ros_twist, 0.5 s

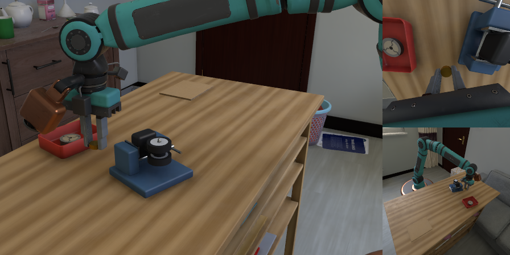R 841 108 848, 0 0 -100, -99 14 0, 25. Camera 436 847 1246, 23 -88 -40, -97 -26 1

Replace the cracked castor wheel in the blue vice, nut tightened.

twist: {linear: {x: -0.094, y: 0.005, z: 0.084}, angular: {x: 0.00, y: 0.01, z: 0.68}}
gripper: {position: 0.000}
